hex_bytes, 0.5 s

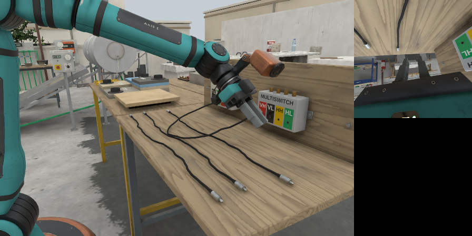R 217 205 607, 53 71 -46, 66 0 75, 23. Camera 317, -1 30 96, 100 3 0

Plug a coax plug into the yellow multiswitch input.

77663AA72B146CBAACCA6
